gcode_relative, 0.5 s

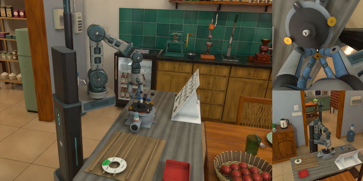R 218 -232 147, -1 0 -100, -31 95 0, 20, tips 0 -19 157, 20 0 157, 0 19 157, -19 0 157. Base. Camera -637 -1403 705, 56 76 -34, 81 -58 3

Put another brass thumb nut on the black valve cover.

G91 G1 X-0.5 Y0.2 Z-15.2 A0.0 B0.0 C0.0 S4.4
M100 (thumb) 0.0 0.4 -0.3
M100 (index) 0.3 0.0 0.1
M100 (middle) 0.0 1.0 0.0
M100 (ring) -0.2 0.0 0.1
